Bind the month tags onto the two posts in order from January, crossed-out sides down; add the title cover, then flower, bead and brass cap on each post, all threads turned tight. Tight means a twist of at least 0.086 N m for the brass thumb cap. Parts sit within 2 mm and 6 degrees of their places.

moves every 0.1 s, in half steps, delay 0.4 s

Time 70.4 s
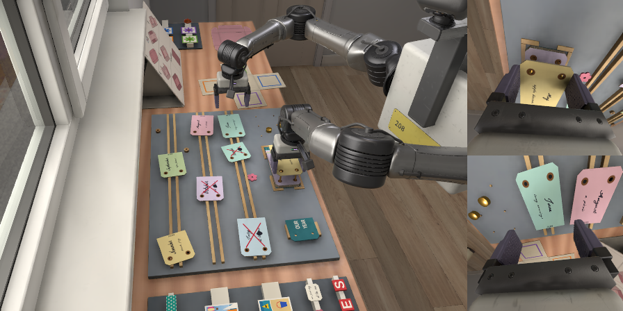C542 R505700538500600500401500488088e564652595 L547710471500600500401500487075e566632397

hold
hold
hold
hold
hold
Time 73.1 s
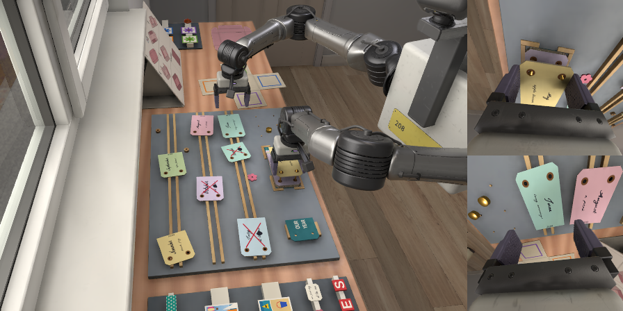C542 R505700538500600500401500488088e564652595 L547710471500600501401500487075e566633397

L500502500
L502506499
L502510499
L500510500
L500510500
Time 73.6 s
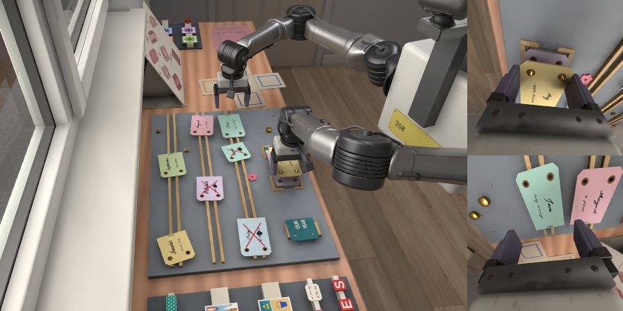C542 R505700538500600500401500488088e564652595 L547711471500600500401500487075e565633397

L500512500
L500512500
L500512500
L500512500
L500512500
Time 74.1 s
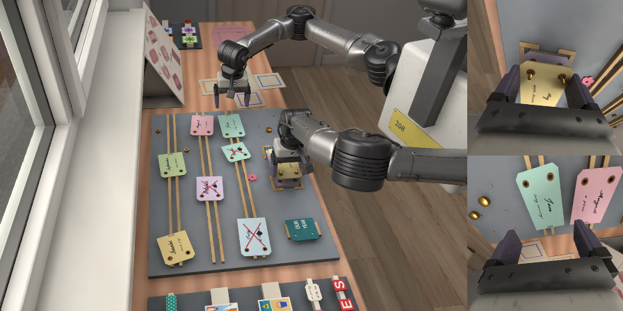C542 R505700538500600500401500488088e564652595 L547713471500600500401500487075e565635398

L500512500
L500510500
L500510500
hold
hold
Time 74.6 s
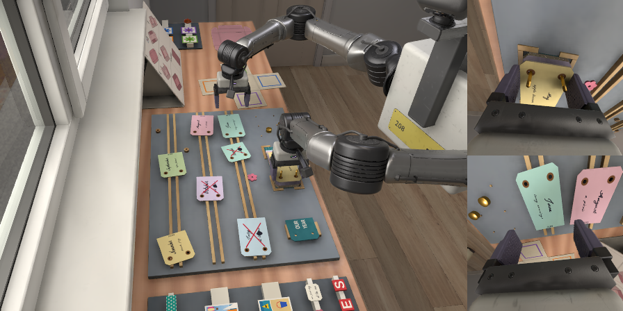C542 R505700538500600500401500488088e564652595 L547716471500600500401500487075e565637398

hold
L500500500500500500513
hold
hold
hold
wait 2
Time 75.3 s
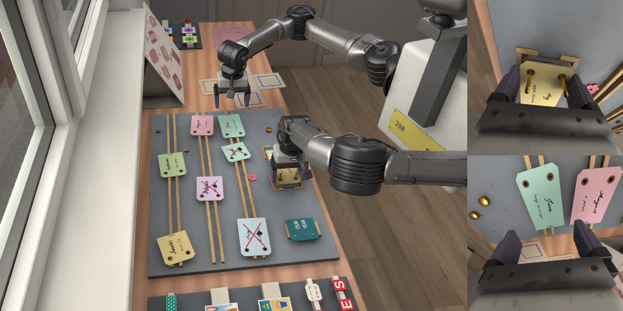C542 R505700538500600500401500488088e564652595 L547718471500600500401500487075e565638398

R500504494 L500492500
R502522477500496500500 L500464500
R505540459500494500500 L496436493e507456489
R504548449500492500500 L488430468
R505546451500492500500 L481440440
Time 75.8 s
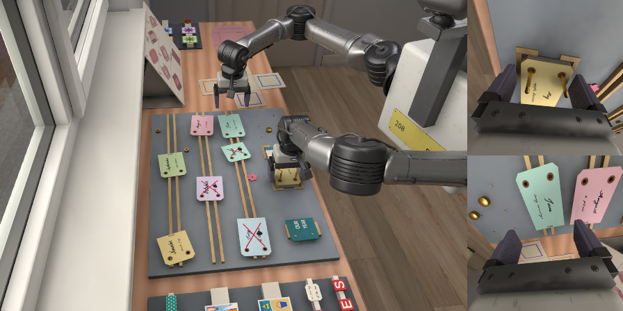C542 R505700538500600500401500488088e564652595 L547718471500600500401500487088e565638398

R504538462500494500500 L471464417
R504524473 L467484402
R501510489 L464496396e523496422
L464496396e526496425
R500500500500498500500 L463494398e527500430
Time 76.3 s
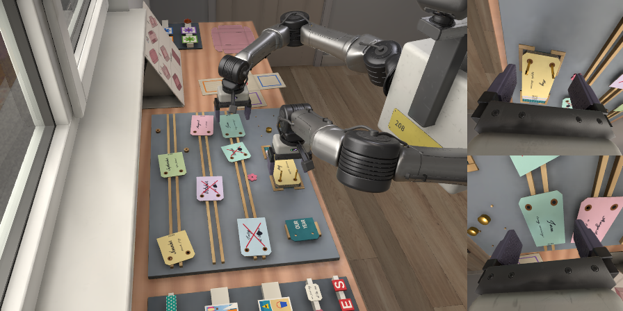C542 R507710528500600500402500482088e558658590 L544703462499600500401499487088e568628387

L463496398e528502434
R500500500500500500500 L464496396
L464494396
L464496396
L464496399
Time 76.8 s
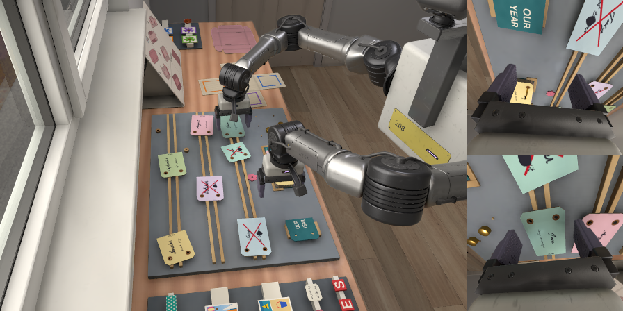C542 R507712525500600500402500481088e557659589 L535702436500600501401500487088e575628367

L466496405e526500462
L471494417
L478496437
L486498459
hold
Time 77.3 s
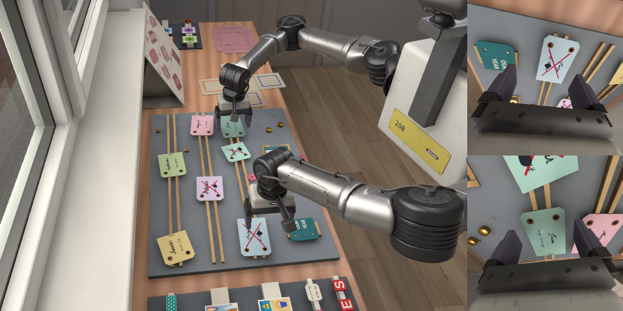C542 R507712525500600500402500481088e557659590 L525700409500600501401500487088e583630354

L497500497
L498500501
hold
R500504500
R503520500
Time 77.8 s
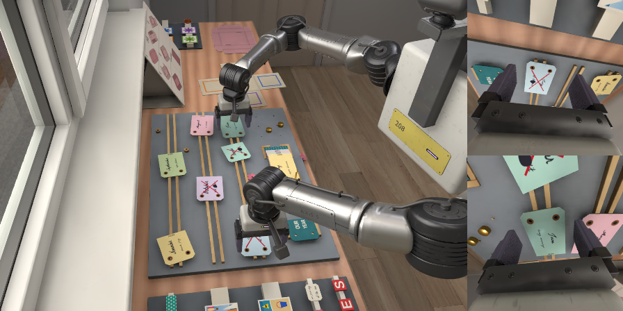C542 R507712525500600500402500481088e557659590 L521700397500600500401500487088e585631350

R504536502
R503538500500502500500
R503528500
R500514500
hold
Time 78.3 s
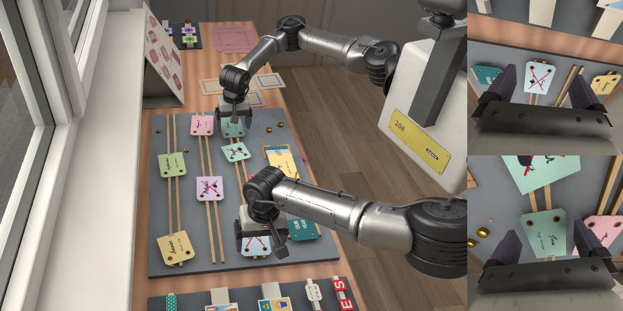C542 R507716525500600500402500481088e557660589 L521700397500600500401500487088e585631350

hold
hold
hold
R500500500500500500482
hold
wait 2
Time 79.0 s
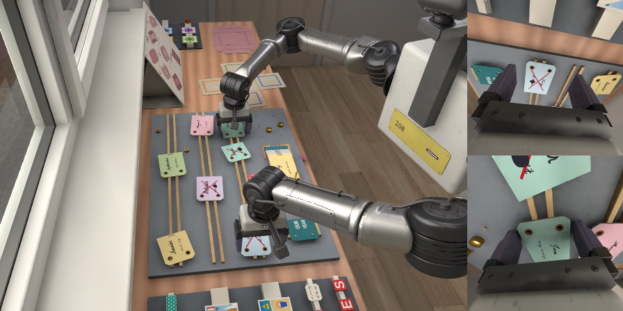C542 R507720525500600500402500482088e557661589 L521700397500600500401500487088e585631350

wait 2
R500492500500500500494
R502464499
R506434492
R521424472
R538432446
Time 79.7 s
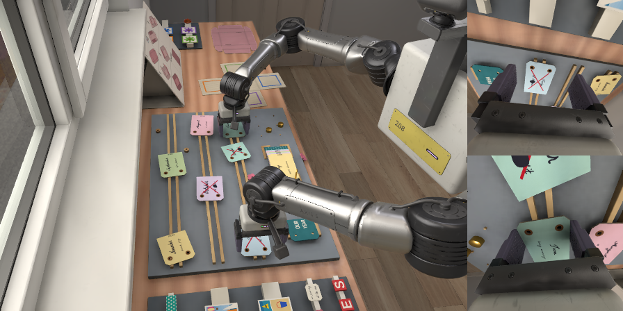C542 R507720525500600500402500482075e557661589 L521700397500600500401500487088e585631350

R553460423500502500500
R561486414
R565500410499502498500
R567500409499502498500e453524448
R564500409500502500500
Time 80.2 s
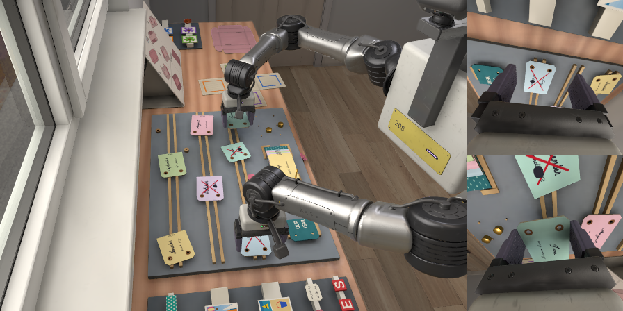C542 R513704518499600500402499482075e554659587 L521700397500600500401500487088e585631351

R564500409500502500500
R564500409499504498500
R564500411
R559504418
R552510429500502500500e462514419
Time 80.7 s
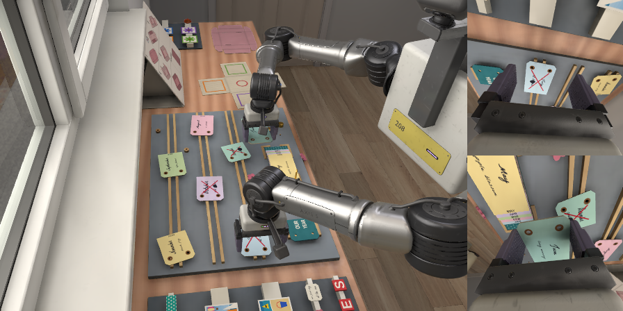C542 R530703494499600500401499484075e542667572 L521700397500600500401500487088e585631351

R538516449e472498442
R521518469e484498466
R508512488
R503504497
hold
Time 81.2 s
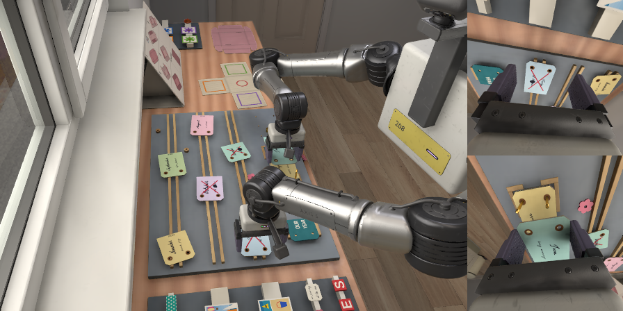C542 R545705473499600500401499487075e531672551 L521700396500600500401500487088e585631351

hold
R500500500
R500504500
R500506500
R500508500
R500510500
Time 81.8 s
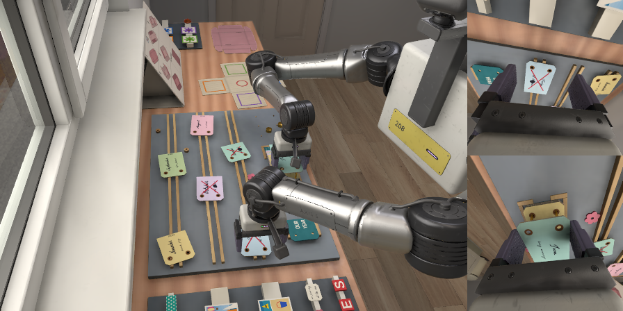C542 R547707471500600500401500487075e530673550 L521700397499600500401500487088e585631350

R499512498
R500512500
R500512500
R500512500
R500512500
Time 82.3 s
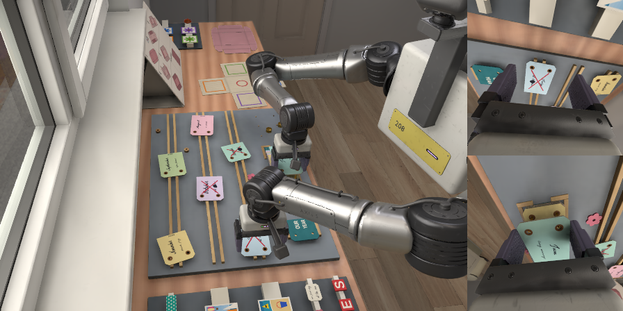C542 R547709470500600500401500487075e531674550 L521700397500600500401500487088e585631350

R500512500
R500512500
R500510500
R500510500
R500512500
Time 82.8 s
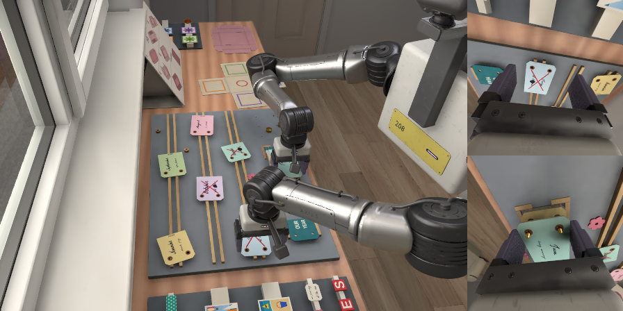C542 R547712470500600500401500487075e531676550 L521700397500600500401500487088e585631350

R500512500
R500512500
R500512500
R500510500
hold
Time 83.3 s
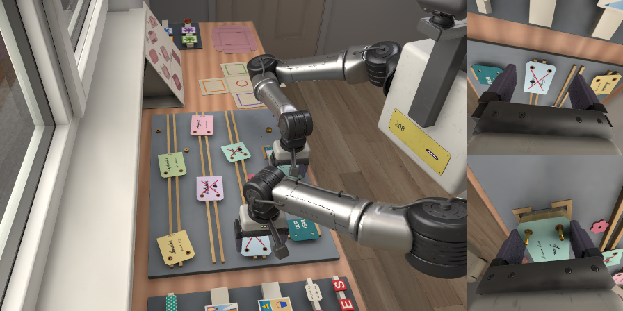C542 R547715470500600500401500487075e532677550 L521700397500600500401500487088e585631350

hold
R500500500500500500513
hold
hold
hold
hold
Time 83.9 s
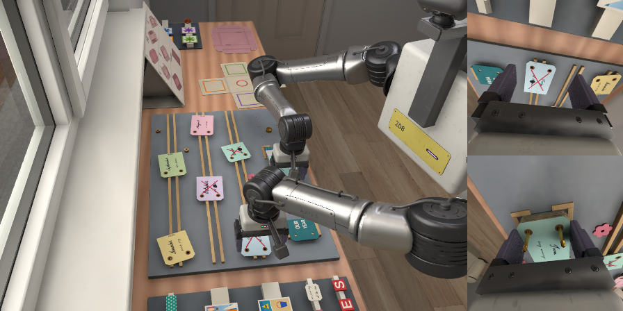C542 R547717470500600500401500487075e532678551 L521700397500600500401500487088e585631350

hold
hold
R500478500 L499512517500502500500
R498444501 L496530545500504500500
R483428520 L492544567500504500500
R462438548 L491550576500504500500e462526551
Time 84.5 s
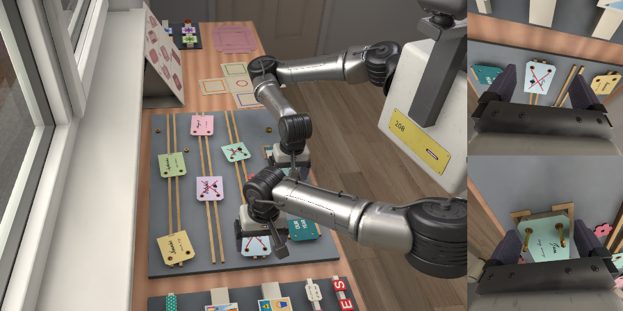C542 R547717470500600500401500487088e532678551 L521700397500600500401500487088e585631350

R443460572502502499500 L493544566500504500500e470522544
R434480586 L497532549e477514535
R429492589 L498518525500502500500e489512518
R428496588 Le497506505
R428496588
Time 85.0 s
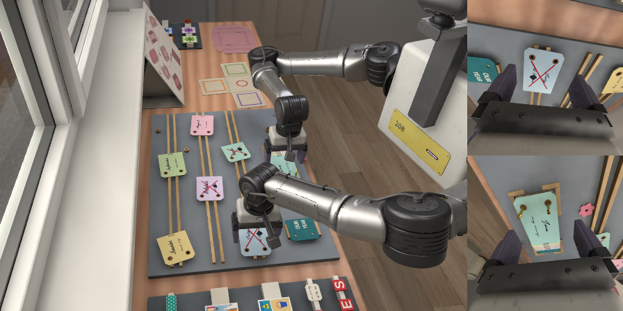C542 R540703479500600500401500487088e534669559 L519710412500600500400500491088e577636360

R429496589
R428494591
R428496591
R428496591
R428494591
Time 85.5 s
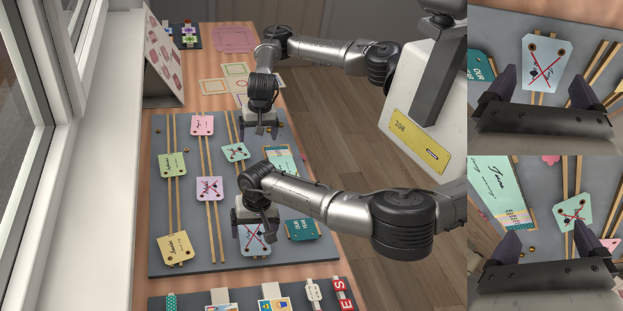C542 R521702502500600500401500488088e546661580 L519712415500600500400500492088e576638363

R431494585
R434496580
R448498565
R464498547
R480498525
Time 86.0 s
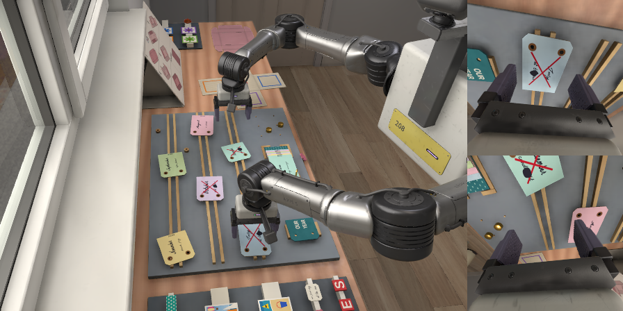C542 R502700526500600500401500488088e555656588 L519712415500600500400500492088e576638363

hold
hold
hold
L501502504
L501516517
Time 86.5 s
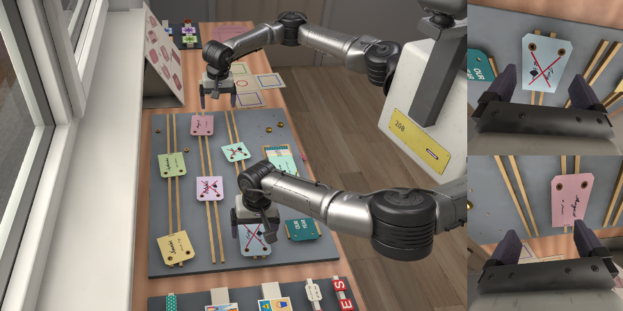C542 R494700537500600500401500488088e556655590 L519712415500600500400500492088e576638363

L502530533
L502536530500498500500
L500532516
L500520503
hold
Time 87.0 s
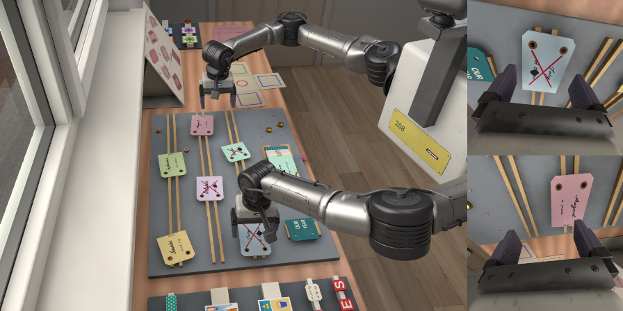C542 R494700536500600500401500488088e556655589 L519714417500600500400500492088e575639364

hold
R498500501
L500500500500500500481
hold
hold
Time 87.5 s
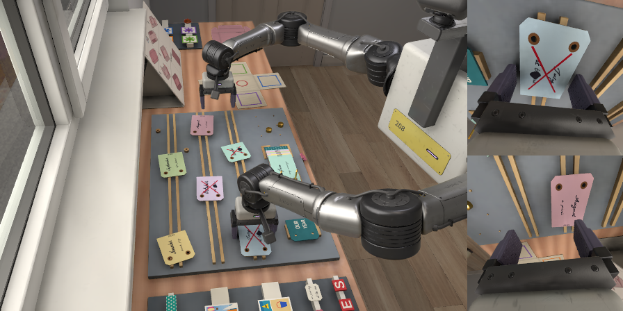C542 R494700536500600500401500488088e556655589 L519720420500600500400500491088e573643367

hold
hold
hold
R499496496497504500500 L500494500
R498480476483520496500 L500466503500502500500
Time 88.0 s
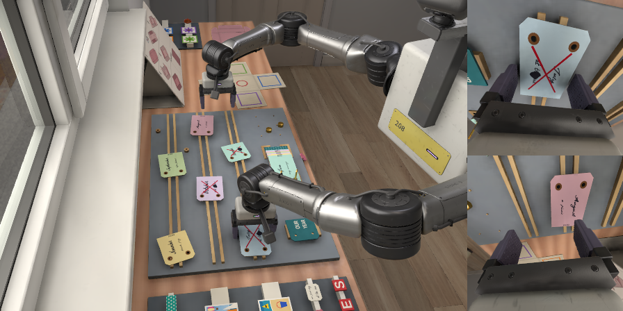C542 R494700537500600500401500488088e556655589 L519720420500600500400500491076e573643367

R494460450467538492500 L498432504506504500500e506460492
R488444431454550486500e489492493 L490404516518516503500e513456481
R488434421449558480500 L483396530534530506500e516478473
R488430418448560473500 L478404548547544512500e514504473
R490430417446558467500 L473414560558550519500
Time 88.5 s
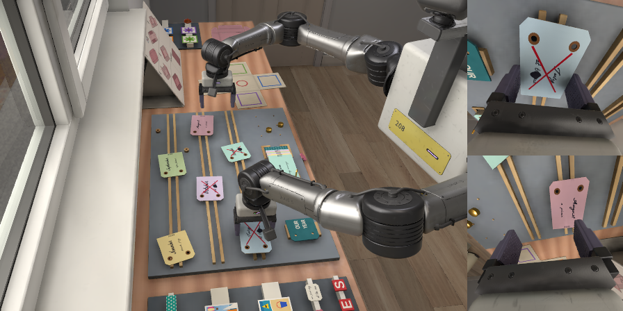C542 R493696532502599489400502501088e555655589 L519713421499600501400500492075e574639366

R488428418446554462500 L469420566565554526500
R488428421448552455500 L469420566567552535500
R488428421449546449500 L469422563565548542500e502568496
R488426421449542446500 L471422562563544546500e500566506
R489426423451538442500 L469420563563538552500
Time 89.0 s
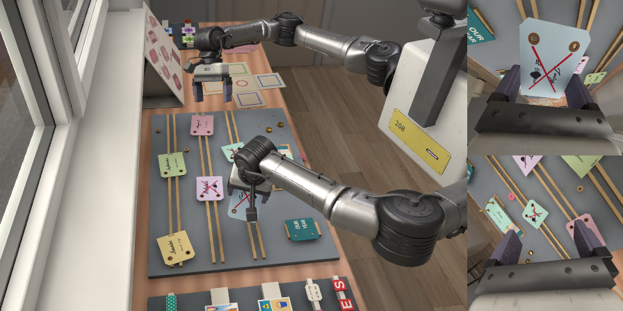C542 R490678510508581442418538542088e551655585 L513688434496590544405482527075e577641360

R489426423451532439500 L470420560564532556500
R489424420451524437500 L470416560563526562500
R490430417452518438500 L470418557562518563500e488580560
R494448416463512450500 L472422553558512561500e487568569
R501468418476506465500 L475430548552506555500e487560577
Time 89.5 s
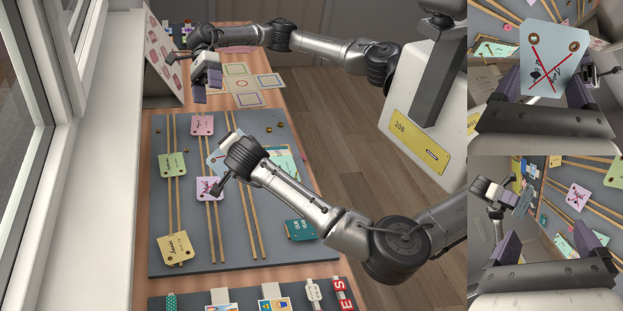C542 R487658490511542410466587536088e545658579 L506667449490548587439428533075e576659363

R504486434487502482500 L481448537539500543500e492548565
R504496455495502494500 L487466524527498529500e495530546
R502502477 L493484511514498514500
L498494504
hold
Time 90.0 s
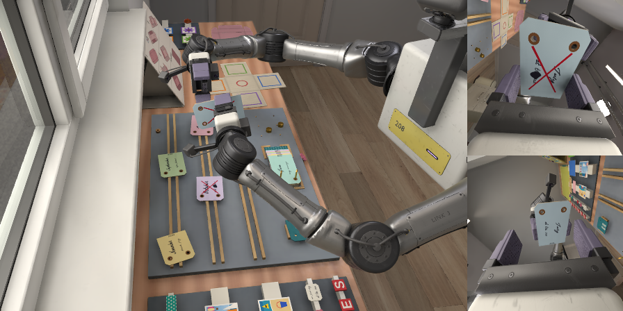C542 R486646469513510401506599511088e538663569 L499648462488498599486401496075e573676380

hold
R503500485
R505502472
R504502468
R503502476
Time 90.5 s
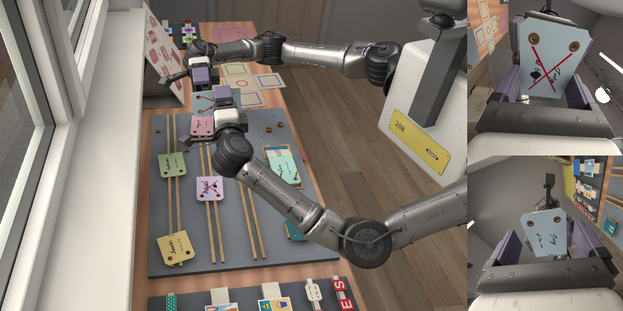C542 R486646466512509401507599510088e537663567 L498646463488491599492401490075e573677383

R501500489
hold
R500500500
hold
R502500499500500500481
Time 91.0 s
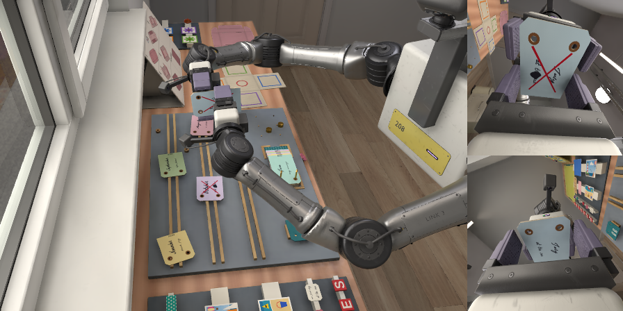C542 R487647460512509401507599510088e535664564 L498646463488491599492401490075e573677383

R500500500
hold
hold
hold
hold
hold
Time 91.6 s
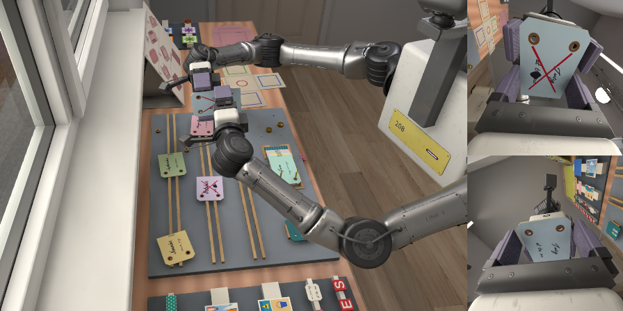C542 R487647460512509401507599510088e535664564 L498646463488491599492401490075e573677383

hold
L500502500500500500513
hold
hold
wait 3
R505506515505498506500 L503500482
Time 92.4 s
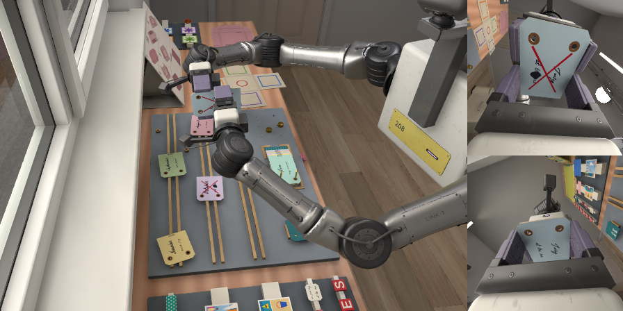C542 R487647460512510401506599510076e535664564 L498646463488491599493401490075e573678383

R514514541511498517500 L506504448
R535532547524494535500 L508518417494500492500
R560556527538486554500 L511536402481502477500e525482421
R577570508547478565500 L512554403463500460500
R581574499551472567500 L510566413449494443500
